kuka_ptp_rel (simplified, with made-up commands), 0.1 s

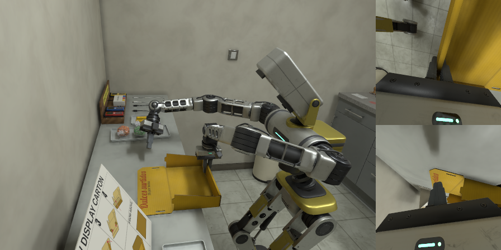R joints 89 38 -96 37 -40 77 -119, 623 -274 85, 19 68 -71, -89 -19 -42, 0. L joints 106 -13 -112 81 -69 69 -4, 364 -130 28, 1 0 -100, 100 -1 1, 9. Torso joints 360. Base. Camera 667 815 733, -19 -88 -44, -98 18 5

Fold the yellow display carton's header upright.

R: PTP_REL {A1 -2.75, A2 -0.70, A3 1.74, A4 -2.39, A5 2.91, A6 -0.75, A7 2.29}
R: GRIP(0.1)
L: PTP_REL {A1 -0.11, A2 0.45, A3 0.27, A4 0.31, A5 0.16, A6 -0.11, A7 -0.44}
L: GRIP(5.9)
